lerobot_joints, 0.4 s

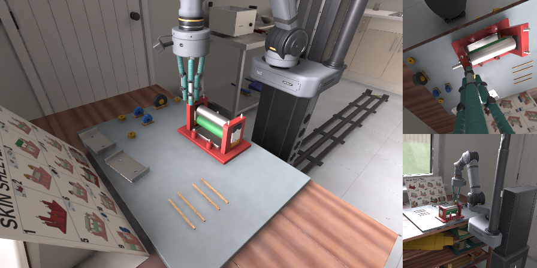R joints -30 45 19 104 -18 66 125, 528 -8 147, 1 0 -100, -38 93 0, 24. Torso joints 744. Base. Camera 914 474 467, -54 -60 -60, -76 65 3
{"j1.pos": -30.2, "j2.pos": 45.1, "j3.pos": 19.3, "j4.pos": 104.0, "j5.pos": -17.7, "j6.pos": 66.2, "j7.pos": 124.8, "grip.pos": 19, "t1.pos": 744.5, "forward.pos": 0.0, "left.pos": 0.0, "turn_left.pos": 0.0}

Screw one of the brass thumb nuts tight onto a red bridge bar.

{"j1.pos": -33.7, "j2.pos": 49.6, "j3.pos": 20.7, "j4.pos": 101.6, "j5.pos": -18.3, "j6.pos": 67.3, "j7.pos": 154.7, "grip.pos": 30, "t1.pos": 744.6, "forward.pos": 0.1, "left.pos": 0.0, "turn_left.pos": 0.0}
